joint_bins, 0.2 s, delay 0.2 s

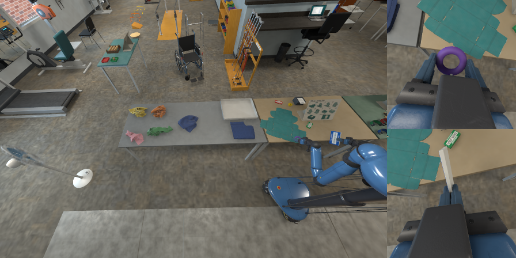R joints 0 -17 137 0 -79 0, 452 -217 265, 67 0 -74, 0 -100 0, 6. L joints -1 -17 137 -1 -79 1, 452 213 265, 67 0 -74, 0 -100 0, 65. Torso joints 795. Base. Camera -269 1303 1589, 54 4 -84, 2 -100 -4

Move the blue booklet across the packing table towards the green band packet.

127 130 126 127 128 129 0 129 129 126 129 128 127 151 128 134 131 128
